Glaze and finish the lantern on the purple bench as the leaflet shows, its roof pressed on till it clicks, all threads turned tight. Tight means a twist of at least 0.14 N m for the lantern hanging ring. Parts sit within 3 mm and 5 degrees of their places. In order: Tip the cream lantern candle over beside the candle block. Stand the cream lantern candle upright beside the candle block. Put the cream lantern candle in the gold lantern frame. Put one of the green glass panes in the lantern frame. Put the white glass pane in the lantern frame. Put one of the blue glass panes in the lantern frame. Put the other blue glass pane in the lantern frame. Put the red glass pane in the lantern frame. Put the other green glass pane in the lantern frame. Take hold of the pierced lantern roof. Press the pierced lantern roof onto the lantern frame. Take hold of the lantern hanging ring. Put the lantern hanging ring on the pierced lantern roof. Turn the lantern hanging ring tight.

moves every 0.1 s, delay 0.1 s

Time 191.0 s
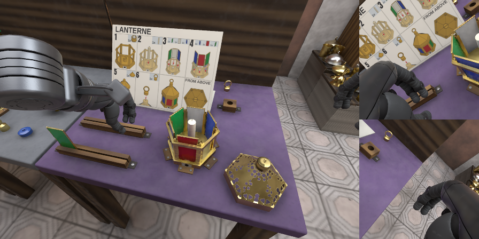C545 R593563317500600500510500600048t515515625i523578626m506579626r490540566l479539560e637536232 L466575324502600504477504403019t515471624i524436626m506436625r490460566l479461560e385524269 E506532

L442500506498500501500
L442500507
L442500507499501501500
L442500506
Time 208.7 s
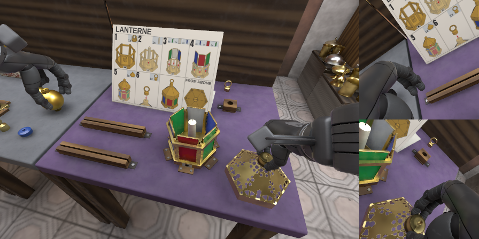C545 R551583304501600500507500600022t516528624i524565625m507565625r490543556l478541551e625525255 L426564336500600500490500401048t515485625i524422626m506422625r490459566l478461559e373541256 E506532

R489443507
R484446511500499500500e482474504
R475454516e474473512
R466468523500498500500e466477522
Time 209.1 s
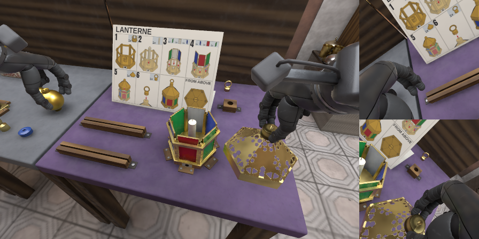C545 R545559309501600500505500600022t516528624i524565625m507565625r490543556l478541551e617513256 L426564336500600500490500401048t515485625i524422626m506422625r490459566l478461559e373541256 E506532

R459484529e460483530
R455494532e458488532
R454499532501499501500e454492532
R456499531e457496528
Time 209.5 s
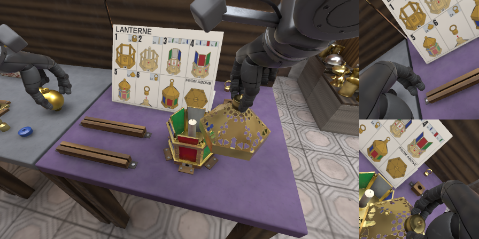C545 R531553319501600499503501600022t516528624i524565625m507565625r490543556l478541551e604508265 L426564336500600500490500401048t515485625i524422626m506422625r490459566l478461559e374541256 E506532

R459498529e457498525
R467500523
R479504515501499500500
R491506507
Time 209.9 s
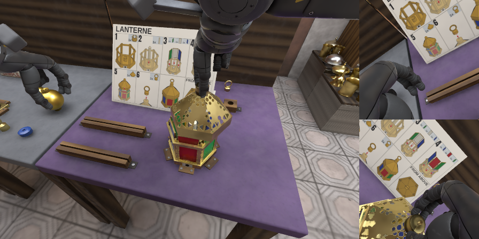C545 R514553330500600499503501600022t516528624i524565625m507565625r490543556l478541551e588507275 L426564336500600500490500401048t515485625i524422626m506422625r490459566l478461559e374541256 E506532

hold
hold
hold
R500498499
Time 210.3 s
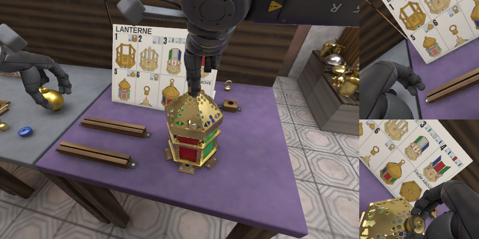C545 R512556332501600500502500600022t516528624i524565625m507565625r490543556l478541551e585508277 L426564336500600500490500401048t515485625i524422626m506422625r490459566l478461559e374541256 E506532

R500499499
R501504499500499501500
R501510498
R502513498500499501500
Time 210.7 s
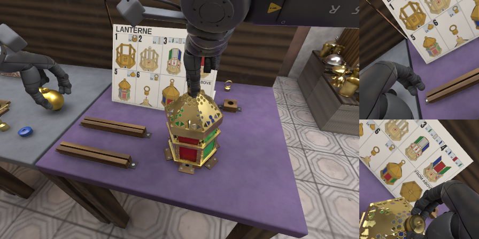C545 R511557333500600500501500600022t516528624i524565625m507565625r490543556l478541551e586509278 L426564336500600500490500401048t515485625i524422626m506422625r490459566l478461559e374541256 E506532

R501513498
R501512499
R501511498
R501506498
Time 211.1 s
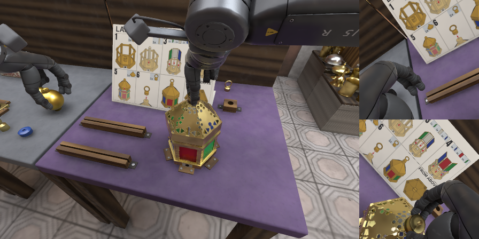C545 R511562332500600500500500600022t516528624i524565625m507565625r490543556l478541551e587511279 L426564336500600500490500401048t515485625i524422626m506422625r490459566l478461559e374541256 E506532

R501501499
hold
hold
R501504499
R501509499t502526491m499487495
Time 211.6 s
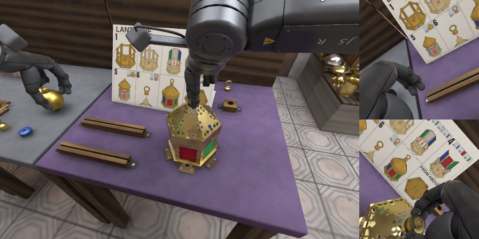C545 R511564332499600500501500600022t516528624i524565625m507565625r490543556l478541551e587511279 L426564336500600500490500401048t515485625i524422626m506422625r490459566l478461559e374541256 E506532

R501512498
R501515499
R501516499
hold
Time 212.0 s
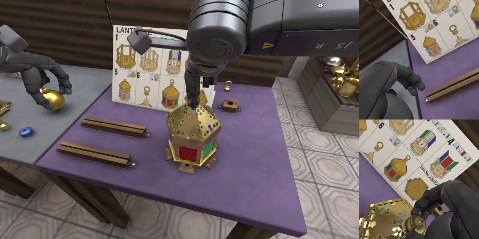C545 R511565333499600501501499600021t515528624i523564625m506565625r490543556l478541551e587512280 L426564337500600500490500401048t515485625i524422626m506422625r490459566l478461559e374541257 E506532

hold
R501506498
R501500498
R501496498
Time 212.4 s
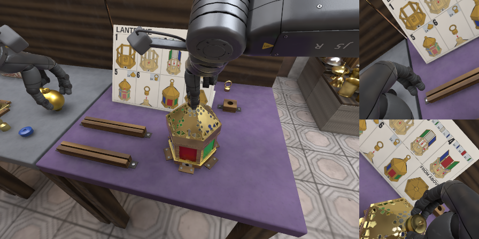C545 R511565333499600501501499600021t515528624i524564625m506564625r490543556l478541551e587512280 L426564337500600500490500401048t515485625i524422626m506422625r490459566l478461559e374541257 E506532

R501494498
R501494498
hold
hold
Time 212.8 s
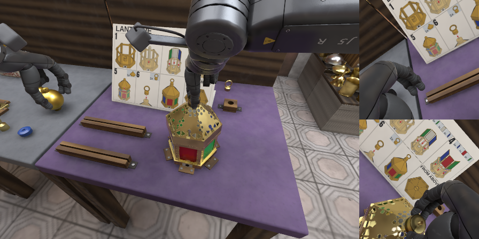C545 R512564332500600500500500600022t515528624i524565625m506565625r490543556l478541551e587512279 L426564336500600500490500401048t515485625i524422626m506422625r490459566l478461559e374541256 E506532

hold
R500496499
R500499499t501520494i499490497m500489496
Rt500507498i500497499m500496499
R501499498t500499500i500501500m500501500
Ri500502500m500501500
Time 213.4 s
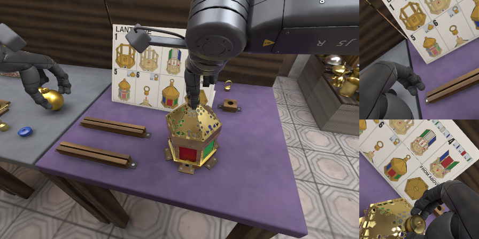C545 R511564332499600500501500600024t515527624i524565625m506566626r490543556l478541551e587512279 L426564336500600500490500401048t515485625i524422626m506422625r490459566l478461559e374541256 E506532

Rt500499500i499502500m500502500
Rt500498500i500502500m500502500
R501500499t500494500i500505500m500505500r500499501l500499501
Rt500490500i500511500m500512499r500499502
Rt500491500m500510499r500498506l500499504
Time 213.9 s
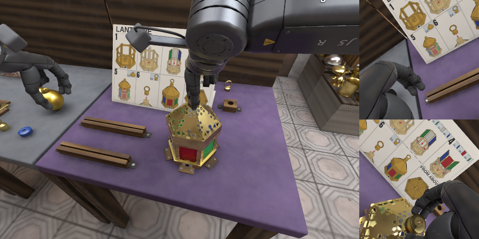C545 R511564332499600500500500600030t515524624i524569625m506569626r490543556l478541551e587512279 L426564336500600500490500401048t515485625i524422626m506422625r490459566l478461559e374541256 E506532

Ri500506500m500506500r500499504l501499503
Rr500497504l501499506
Rr500498504
Rl501500504
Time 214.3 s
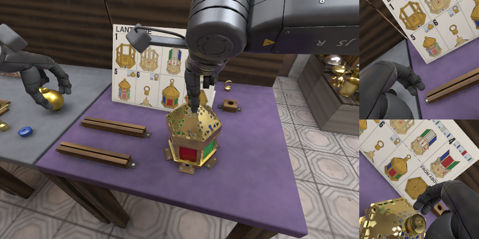C545 R512564332499600500500500600048t515515624i524578625m506579625r490540562l478539556e587512279 L426564336500600500490500401048t515485625i524422626m506422625r490459566l478461559e374541256 E506532

hold
Rr500501501
Rr500501501
Rr500501501
hold
Rr500500501
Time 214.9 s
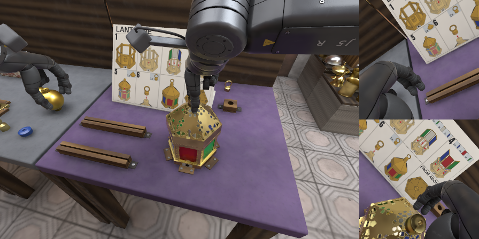C545 R512564332499600500500500600049t515515624i524578625m506579625r490540566l479539559e587512280 L426564336500600500490500401048t515485625i524422626m506422625r490459566l478461559e374541256 E506532

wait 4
R501500499
hold
hold
hold
R501489498e498493496
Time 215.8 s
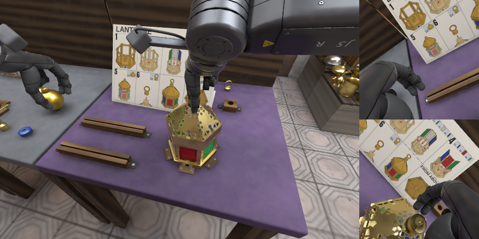C545 R512565332499600500500500600049t515515624i524578625m506579625r490540566l479539559e587512280 L426564336500600500490500401048t515485625i524422626m506422625r490459566l478461559e374541256 E506532

R503479499
R510472503501498500500
R520474507500497500500
R533482512500495500500
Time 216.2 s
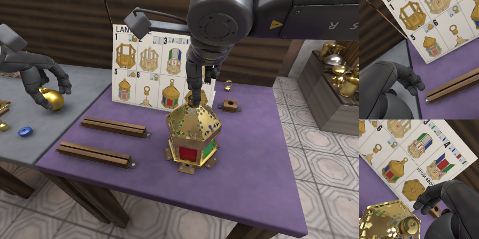C545 R513558333500600500500500600049t515515624i524578625m506579625r490540566l479539559e588509278 L426564336500600500490500401048t515485625i524422626m506422625r490459566l478461559e374541256 E506532

R543493516500493500500
R547500518500492500500
R547501518500492500500
R542501516500493500500
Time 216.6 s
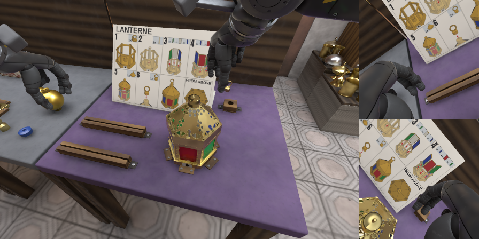C545 R528554339500600500491500600049t515515624i524578625m506579625r490540566l479539559e599514274 L426564336500600500490500401048t515485625i524422626m506422625r490459566l478461559e374541256 E506532

R536500514500494500500
R527500510501495500500
R519500506
R510500502500499500500
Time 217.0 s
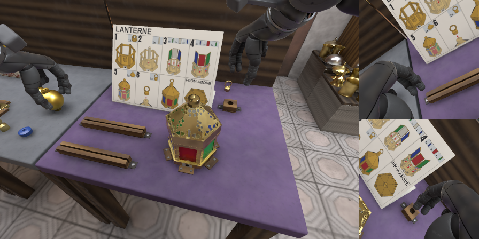C545 R542555345500600500482500598049t515515624i524578625m506579625r490540566l479539559e608520271 L426564336500600500490500401048t515485625i524422626m506422625r490459566l478461559e373541256 E506532

hold
hold
hold
R501499499
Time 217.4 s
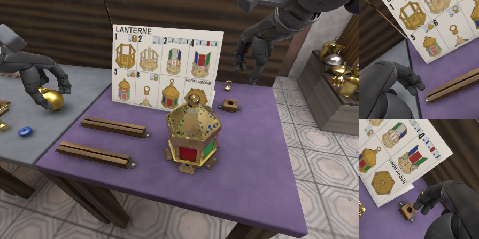C545 R544555346500600500481500598049t515515624i524578625m506579625r490540566l479539559e609520271 L426564336500600500490500401048t515485625i524422626m506422625r490459566l478461559e373541256 E506532

R502499499e499497499 B500500501
R503499498 B500499503
R504498497 B501499505
R506499496500501500500 B501499506
R507499496500502500500 B501498507
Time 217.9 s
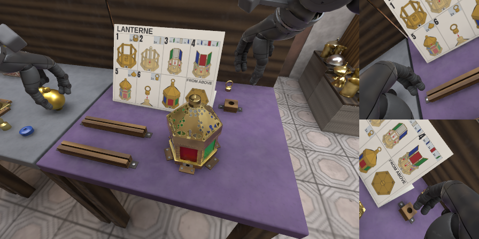C545 R545555346500600500481500598049t515515624i524578625m506579625r490540566l479539559e609520270 L426564336500600500490500401048t515485625i524422626m506422625r490459566l478461559e373541256 E506532

R508499495500502500500 B501498509
R509498494500502500500 B501498510
R510499493500503500500 B502497511
R510499493500503500500 B502497513
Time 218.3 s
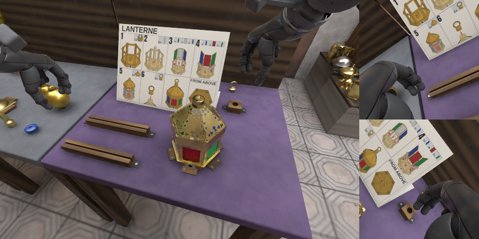C545 R548555344500600500484500599049t515515624i524578625m506579625r490540566l479539559e611520268 L426564336500600500490500401048t515485625i524422626m506422625r490459566l478461559e373541256 E506532

R512499493500503500500 B502497514
R513499492500503500500 B502497515
R513498490500503500500 B502496516
R514499490500504500500 B502496518
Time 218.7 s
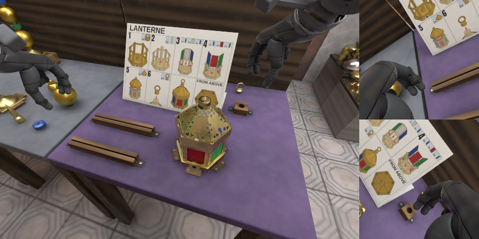C545 R553555341500600500488500599049t515515624i524578625m506579625r490540566l479539559e615520265 L426564336500600500490500401048t515485625i524422626m506422625r490459566l478461559e373541255 E506532

R515500489500504500500 B503496518
R515500489500504500500 B503495519
R516499489500504500500 B503495520
R516498487500504500500 B503495522
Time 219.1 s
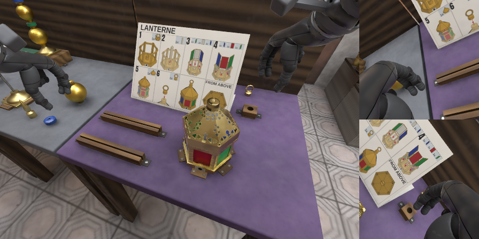C545 R558555338500600500493500600049t515515624i524578625m506579625r490540566l479539559e618521262 L426564336500600500490500401048t515485625i524422626m506422625r490459566l478461559e373541256 E506532

R516498486500505500500 B503495522
R516499486500505500500 B503495522
R517500486500505500500e509499485 B503495523
R517500485500505500500e509500485 B503495524
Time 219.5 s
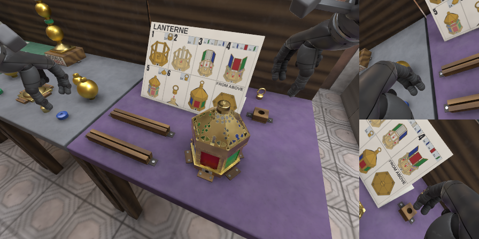C545 R564555333500600500500500600049t515515624i524578625m506579625r490540566l479539559e623522257 L426564336500600500490500401048t515485625i524422626m506422625r490459566l478461559e373541256 E506532

R517499484500505500500 B503494524
R517499484500505500500 B503494524
R517499484500505500500 B503494525
R518499482500505500500 B504494525
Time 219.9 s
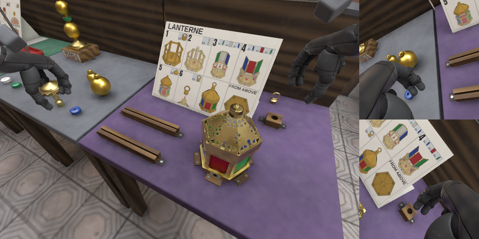C545 R571555327500600500507500600049t515515624i524578625m506579625r490540566l479539559e628523249 L426564336500600500490500401048t515485625i524422626m506422625r490459566l478461559e374541255 E506532

R517498481500505500500 B504494525
R517499482500505500500 B503494525
R516499482499505500500 B503494525
R516499482499506500500 B503495524
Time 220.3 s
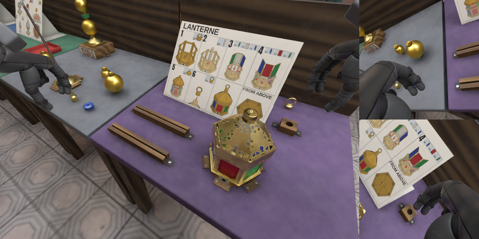C545 R578555320500600501515500599049t515515624i524578625m506579625r490540566l479539559e633527242 L426564336500600500490500401048t515485625i524422626m506422625r490459566l478461559e374541254 E506532

R515499482500505500500 B504495524
R514500483500505500500 B504495523
R513500483500505500500 B504495523
R513500483500505500500 B503496522
